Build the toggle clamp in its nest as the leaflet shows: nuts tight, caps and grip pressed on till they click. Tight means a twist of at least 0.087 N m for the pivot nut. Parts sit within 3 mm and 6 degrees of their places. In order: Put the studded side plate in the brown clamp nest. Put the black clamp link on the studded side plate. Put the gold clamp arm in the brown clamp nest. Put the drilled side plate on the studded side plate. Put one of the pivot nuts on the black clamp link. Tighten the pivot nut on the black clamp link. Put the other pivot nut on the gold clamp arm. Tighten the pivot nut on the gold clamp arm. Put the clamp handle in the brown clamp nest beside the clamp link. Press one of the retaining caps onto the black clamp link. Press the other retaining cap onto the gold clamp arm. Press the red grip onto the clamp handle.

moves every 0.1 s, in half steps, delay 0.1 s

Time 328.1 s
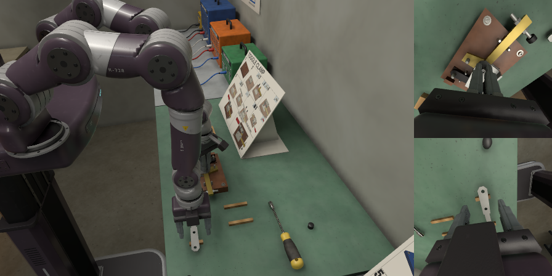C537 R482680379500600500401500489063e480552379 L491680445500600500419500441009e461559454

L499500501500586500500
L499500501500614500500
L499500501500620500500
L499500501500618500500
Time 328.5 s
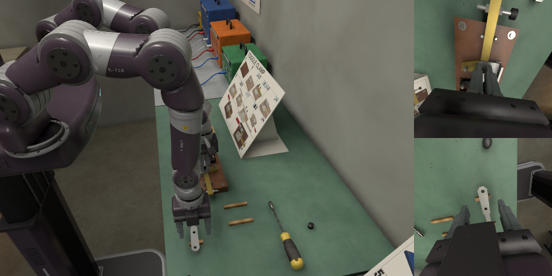C537 R482680379500600500401500489063e480552379 L491680445500600500400500507009e461559454

L499500501500618500500
L499500501500618500500
L499500501500618500500
L499500501500620500500
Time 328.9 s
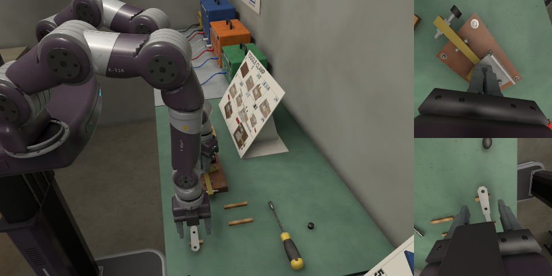C537 R482680379500600500401500489063e480552379 L491680445500600500441500581009e461559454

L499498501500620500500
L499498501500620500500
L499500501500620500500
L499500501499618499500
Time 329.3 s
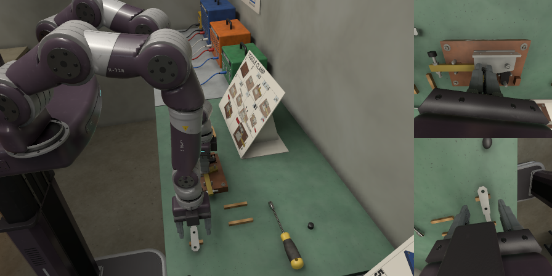C537 R483680379500600500401500489063e480552379 L491680445500600500525500597009e461559454

L499500501499618499500
L499500501500620500500
L499500501501622499500
L499500501501618499500
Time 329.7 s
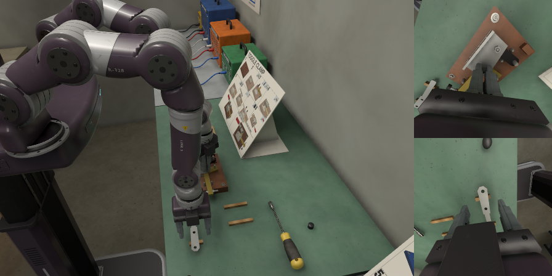C537 R482680379500600500401500489063e480552379 L491680445500600500590500544009e461559454

L499500501501618499500
L499498501500620500500
L499500501500622500500
L499500501499620499500
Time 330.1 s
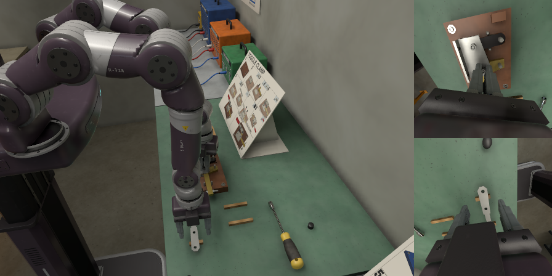C537 R483680379500600500401500489063e480552379 L491680445500600500591500459009e461560454

L499500501499618499500
L499500501499618499500
L499498501500616497500
L499498501500580497500
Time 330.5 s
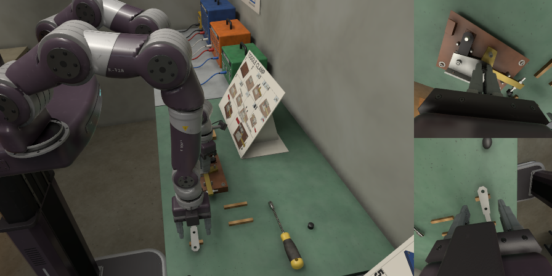C537 R483680379500600501401500489063e480552379 L491680445500600500528500404009e461560454

L499498501500534500500
hold
hold
L499498501500500500510
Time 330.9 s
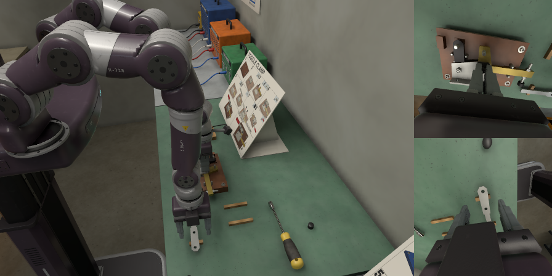C537 R482680379500600500401500489063e480552379 L491680445500600500514500401009e461560454

L499498501500500500506
hold
hold
L496500501499496499500
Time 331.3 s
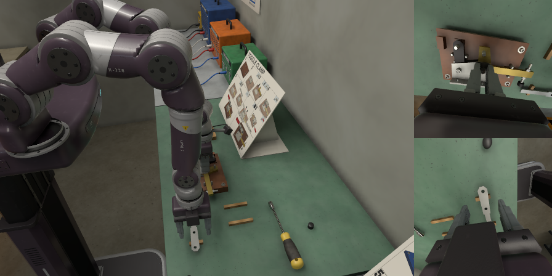C537 R483680379500600500401500489063e480552379 L491680445500600500513500401015e461560454

L497500500499460499500
L499498501500416500500
L499498501500390500500
L499498501500382500500
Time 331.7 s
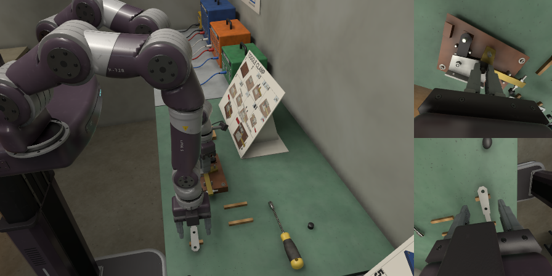C537 R483680379500600500401500489063e480552379 L491680445501600500560499420015e461560454

L497498500500380500500
L496498501500378500500
L496498501500382500500
L499498501500382500500
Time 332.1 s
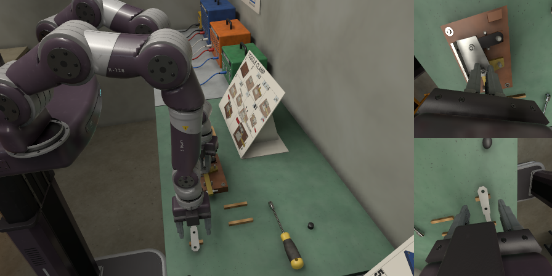C537 R483680379500600500401500489063e480552379 L491680445501600500600499495015e461559454

L499498501499382501500
L499498501499380501500
L499498501500380500500
L497500500500380500500
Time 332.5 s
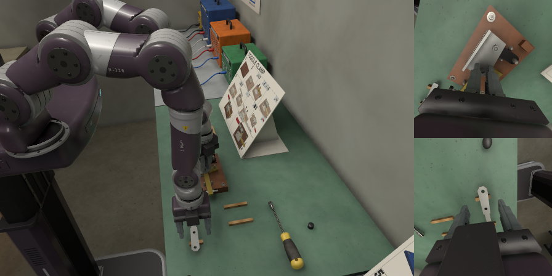C537 R483680379500600500401500489063e480552379 L491680445500600500560500580015e461560454

L497500500500382500500
L497498500500380500500
L499498501499380499500
L497498503499380499500
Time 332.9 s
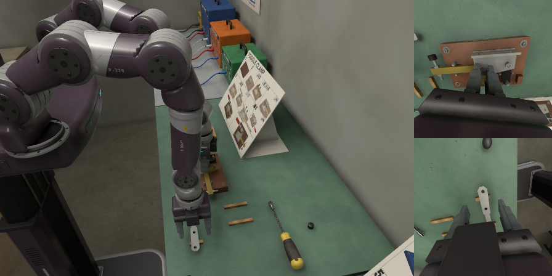C537 R483680379500600500401500489063e480552379 L491680445501600500487500599015e461560454

L497498503500382500500
L499498501499380501500
L497498500499380499500
L497498500500382500500
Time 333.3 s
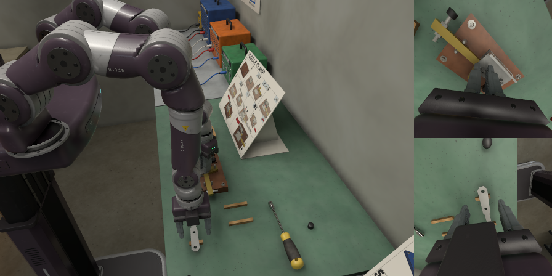C537 R483680379500600500401500489063e480552379 L491680445500600500416500554015e461560454

L497498500500382500500
L499498501500380500500
L497498503499380499500
L499498501499384499500
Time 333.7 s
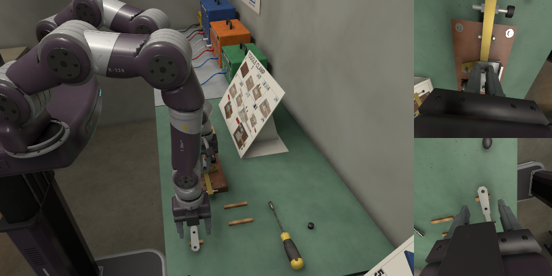C537 R483680379500600501401500489063e480552379 L491680445500600500404500471015e461560454

L499498501500420500500
L499498501500466500500
hold
hold
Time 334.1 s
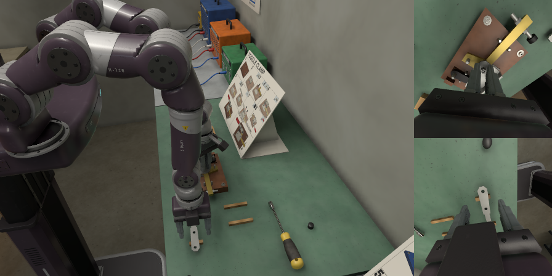C537 R483680379500600500401500489063e480552379 L491680445500600500421500438015e461560454

L497498500500502500485
hold
hold
hold
L499498501500502500500
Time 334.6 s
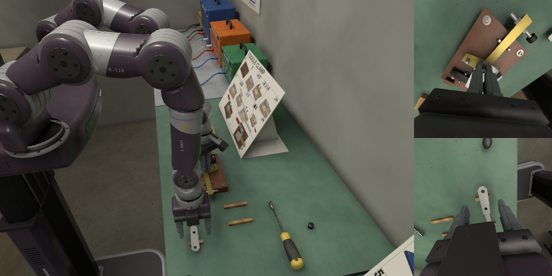C537 R483680379500600500401500489063e480552379 L491680445500600500421500439009e461560454

L499498501500538500500
L499500501500582500500
L499500501500608500500
L499498501500614500500
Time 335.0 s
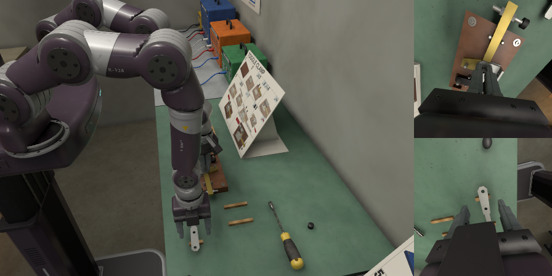C537 R482680379500600500401500489063e480552379 L491680445500600500401500484009e461560454

L497500500500616500500
L497500500500614500500
L497500500500614500500
L497500500500614500500
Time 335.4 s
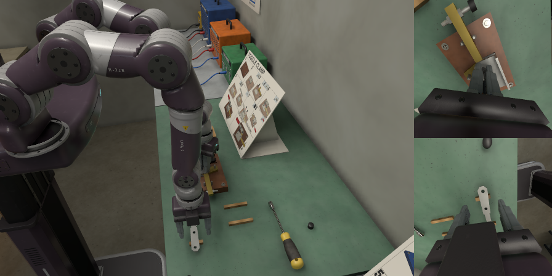C537 R483680379500600500401500489063e480552379 L491680445500600500422500562009e461560454

L497500500500616500500
L497500500500616500500
L497500500500616500500
L497500500500614500500
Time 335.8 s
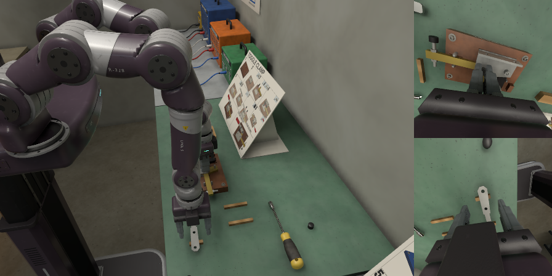C537 R483680379500600500401500489063e480552379 L491680445500600500496500600009e461560454

L497500500500614500500
L499500501500616500500
L499500501500616500500
L499498501500614500500
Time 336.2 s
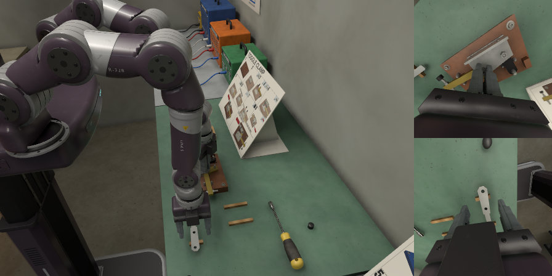C537 R482680379500600501401500489063e480552379 L491680445501600500578499562009e461560454

L499498501500590500500
L499500501500560500500
L499500501500544500500
L499498501500540500500
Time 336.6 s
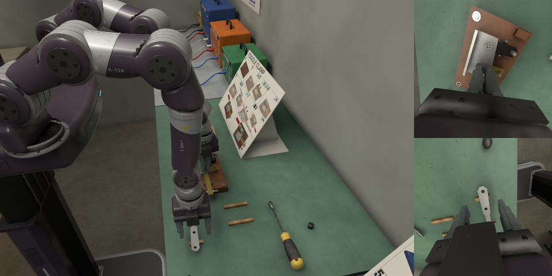C537 R482680379500600500401500489063e480552379 L491680445500600500597500525009e461560454

L499498501500538500500
L499498501500538500500
L499498501500540500500
L499498501500538500500
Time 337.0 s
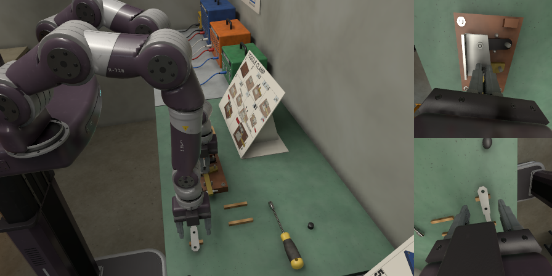C537 R483680379500600500401500489063e480552379 L491680445500600500600500496009e461560454

L499500501500538500500
L499500501500540500500
L499500501500540500500
L499500501500538500500
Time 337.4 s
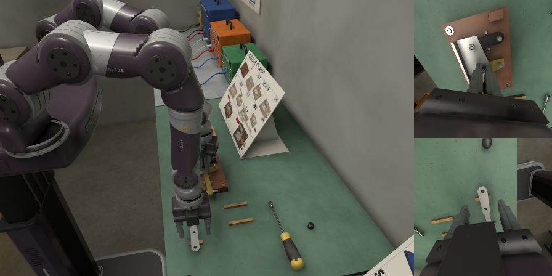C537 R482680379500600500401500489063e480552379 L491680445500600500595500468009e461560454

L499500501500530500500
L499500501500520500500
L499498501500514500500
L499498501500514500500
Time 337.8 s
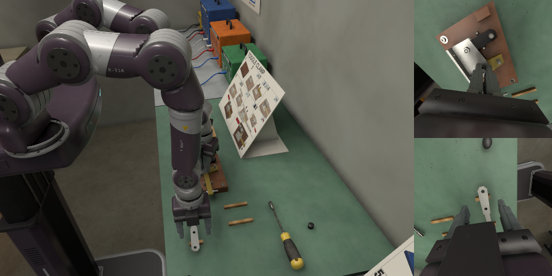C537 R482680379500600500401500489063e480552379 L491680445500600500588500453009e461560454

L499498501500514500500
L499498501500498500500
hold
hold
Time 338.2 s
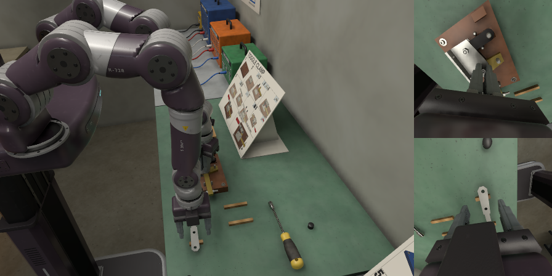C537 R483680379500600500401500489063e480552379 L491680445500600500587500451009e461560454

hold
hold
R494512503500500500481 L499498501500498500510
R492526503499500499500 L499496501500498500509
R493530501 L497484500
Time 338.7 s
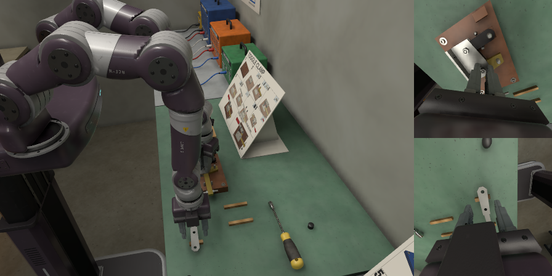C537 R482683379500600500401500489044e480554379 L491680445500600500587500452018e461560454

R496524501 L496472501
R497518500 L496466501
R497512500 L496468501
R497508500 L499478501
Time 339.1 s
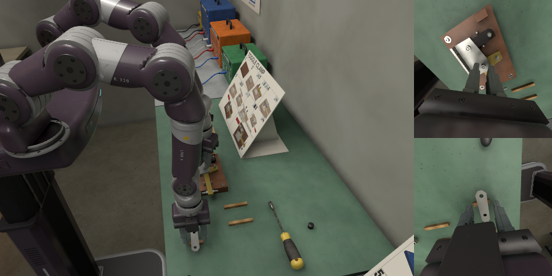C537 R482687379500600500401500489044e481559379 L491674445500600500588500452018e460554454

R499506501
R499504501
R499502501
hold
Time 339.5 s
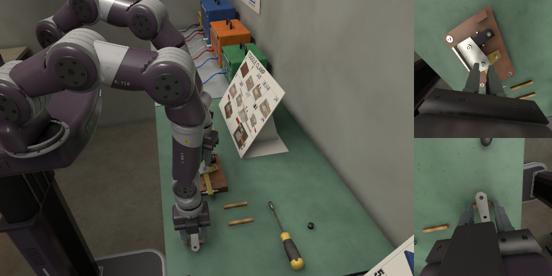C537 R482688379500600500401500489044e481560379 L491673445500600500588500452018e460553454

hold
R496498501500500500460
R497498503500500500460
R499498501500500500464
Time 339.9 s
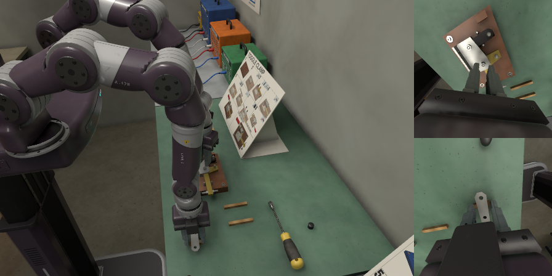C537 R481688379500600500401500489022e481560379 L491673445500600500588500452018e460553454

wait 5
R497498503
hold
hold
hold
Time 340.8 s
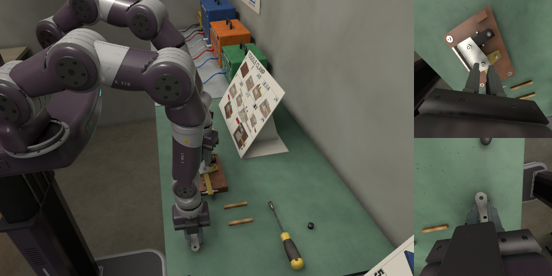C537 R482688379500600500401500489021e481560379 L491673445500600500588500452018e460553454

R497466503 L489494531500498500500
R497436506 L479488564499494499503
R501424530 L472484590499490499500
R508432559 L466482605500488500500
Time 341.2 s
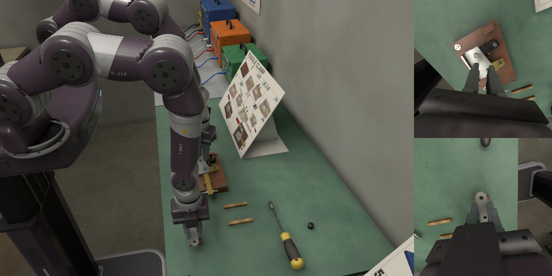C537 R482679381500600500401500489021e479550382 L488672456500600499589499455021e460549462

R517456585 L466482610501488501500
R521482600 L467482609501488501500
R522496608 L467482609501488499500
R525498608 L466482607501488499504
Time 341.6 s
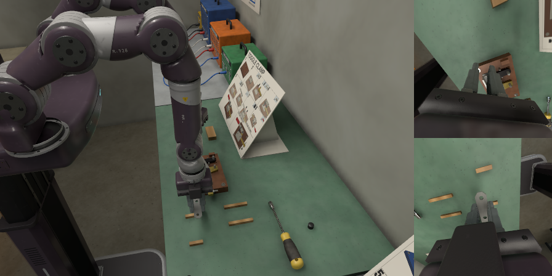C537 R485673401500600500401500489021e477546399 L481668479501600499593499463021e458544478

R525496608 L466484605501488501500
R524494609 L466484605501488501500
R521496609501500499500 L466482607501488501500
R521498609 L466482607501488501500
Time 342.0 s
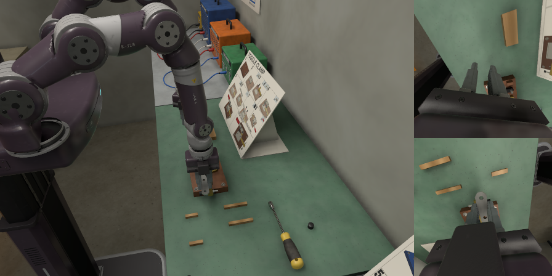C537 R491673423500600499401500489021e473548414 L475665502500600499596499471025e453540495

R522496608 L467482606503488500500
R521496603 L469482602503488500503
R518502595 L472484596501490501500
R515510581 L474488585501494501500
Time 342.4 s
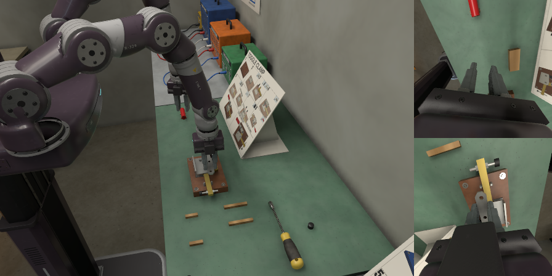C537 R496674446500600499401500489021e469554426 L468661525500600499598499480028e446538510

R513514564 L477494568
R510514547 L483496551
R504508524 L490498527
R501500507
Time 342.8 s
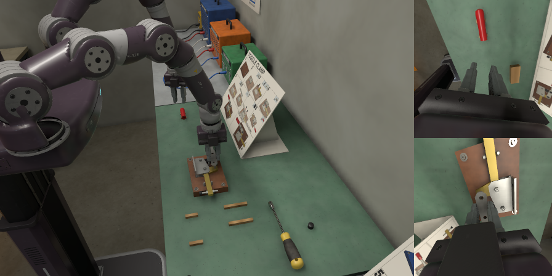C537 R498677454500600499401500489021e467561430 L465661535500600499598500480028e442539517

hold
hold
R499498499
hold
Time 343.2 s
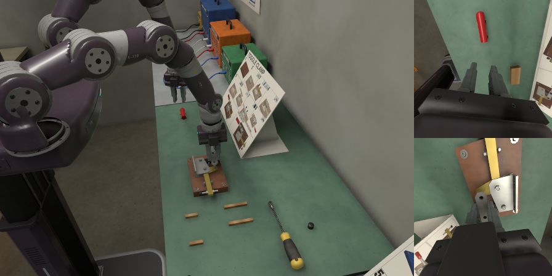C537 R498677454500600500401500489021e467561430 L465661535500600500598500480028e443539517

hold
L499496496
hold
L499498496
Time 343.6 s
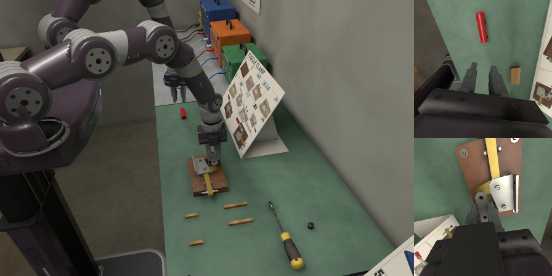C537 R498677454500600500401500489021e467561430 L465661534500600500598500480028e443539517

hold
hold
R499498496
hold
R499500493503500500500
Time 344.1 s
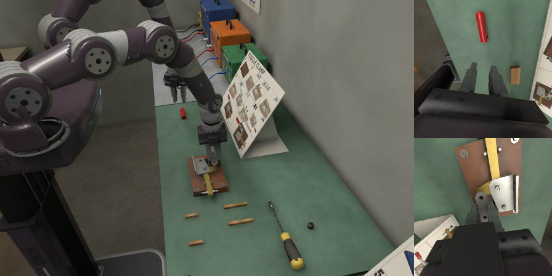C537 R498677454500600500401500489021e467561430 L465661534500600500598500480028e443539517

R499502496
R499506496
R499506499
R499506499500500500500
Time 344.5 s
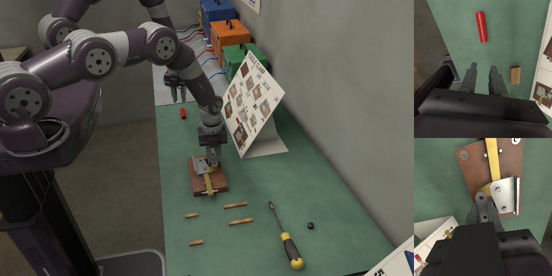C537 R498678454500600500401500489021e467562429 L465661534500600500598500480028e443539517

R499506499
R497508497
R497508497
R497508497
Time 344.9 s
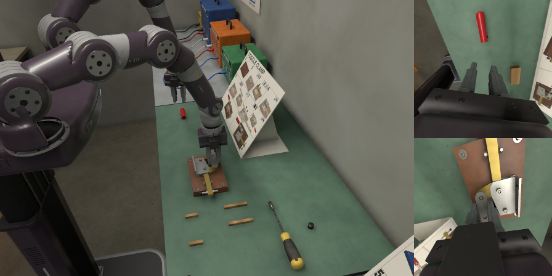C537 R498680454500600500401500489021e467564430 L465661534500600500598500480028e443539517

R497508497
R497508497
R497508497
R497506497
